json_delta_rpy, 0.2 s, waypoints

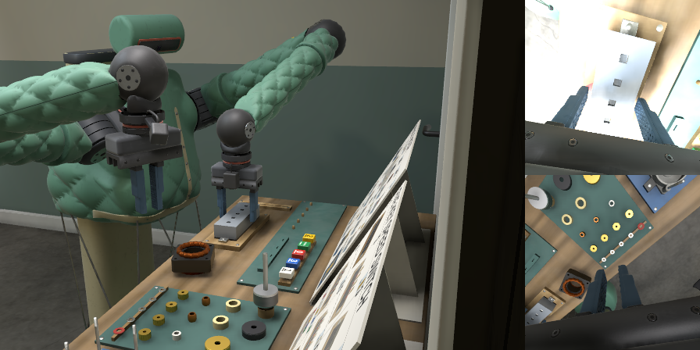R 658 -622 197, 0 0 -100, -29 -96 0, 18. L 571 -248 39, -1 0 -100, 97 23 -1, 66. Camera 1260 -1222 491, -51 81 -29, 85 53 -1

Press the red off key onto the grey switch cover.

{"right": {"position": {"x": 0.0, "y": 0.1, "z": 0.1}, "rotation": {"roll": -0.3, "pitch": -0.1, "yaw": 0.0}}, "left": {"position": {"x": -0.1, "y": 0.1, "z": 8.4}, "rotation": {"roll": 0.0, "pitch": -0.1, "yaw": -0.1}}}
